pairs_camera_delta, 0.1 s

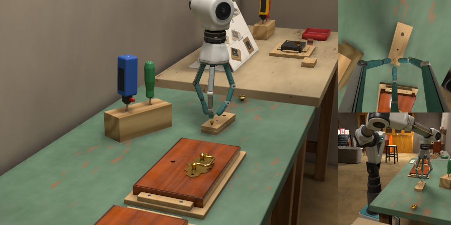R 122 -1 1588, -1 94 33, 75 22 -63, 24, tips 0 -19 200, 16 10 199, -16 9 199. Base. Camera 1428, 1 -94 -33

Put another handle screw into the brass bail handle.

position x=+0 y=+0 z=+1 rotation rx=-0.1 ry=-0.1 rz=+0.0 grip=+1 index index_x=+0 index_y=+0 index_z=+0 middle middle_x=+0 middle_y=+0 middle_z=+0 | base forward=+0 left=+0 turn_left=+0.0
